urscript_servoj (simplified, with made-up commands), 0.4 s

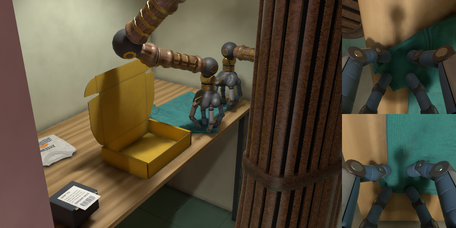R joints 57 19 -79 85 19 -89 38, 592 -210 23, 0 0 -100, 96 -29 0, 46, tips 0 -33 179, 33 0 179, 0 33 179, -33 0 179. L joints 33 51 -124 99 43 -71 -20, 428 13 25, 0 0 -100, 29 96 0, 48, tips 0 34 179, 33 0 179, 0 -34 179, -33 0 179. Torso joints 595. Base. Camera -875 864 829, 80 -41 -43, -46 -89 -1
right: servoj([0.9891, 0.3330, -1.3728, 1.4895, 0.3288, -1.5538, 0.6635])
right: rq_move(195)
right: set_thumb([0.000, -0.033, 0.179])
right: set_index([0.033, 0.000, 0.179])
right: set_middle([0.000, 0.033, 0.179])
right: set_ring([-0.033, 0.000, 0.179])
left: servoj([0.5752, 0.8830, -2.1603, 1.7318, 0.7425, -1.2413, -0.3456])
left: rq_move(192)
left: set_thumb([0.000, 0.034, 0.179])
left: set_index([0.033, 0.000, 0.179])
left: set_middle([0.000, -0.034, 0.179])
left: set_ring([-0.033, 0.000, 0.179])
set_torso([0.595])
set_base([0.000, 0.000, 0.0000])

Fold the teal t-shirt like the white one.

right: servoj([0.9880, 0.3331, -1.3716, 1.4829, 0.3288, -1.5481, 0.6614])
left: servoj([0.5737, 0.8787, -2.1619, 1.7222, 0.7401, -1.2354, -0.3483])
left: set_index([0.033, 0.000, 0.178])
left: set_ring([-0.033, 0.000, 0.178])
